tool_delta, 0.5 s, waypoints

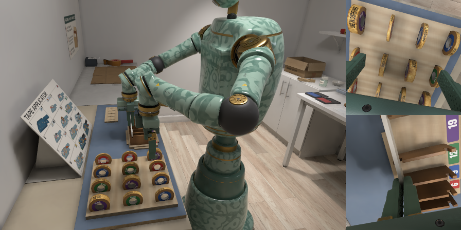R -177 501 962, 0 100 0, 98 0 22, 4. L -64 432 670, 0 100 0, 23 0 -97, 110. Base. Camera 602, 2 43 90, 100 -4 0

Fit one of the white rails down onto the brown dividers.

R504502511499500501496 L500500500 B500500500
